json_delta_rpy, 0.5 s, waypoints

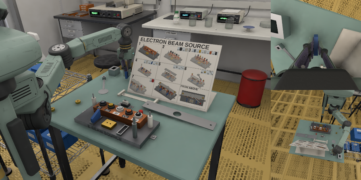R 873 58 46, 0 0 -100, 24 -97 0, 12. Base. Camera -97 -651 595, 72 49 -49, 54 -84 -5

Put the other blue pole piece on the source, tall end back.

{"arm": {"position": {"x": -104.3, "y": -38.7, "z": 33.3}, "rotation": {"roll": -0.3, "pitch": 0.1, "yaw": 30.7}, "grip": 0.00}, "base": {"forward": -0.3, "left": -0.3, "turn_left": 0.0}}
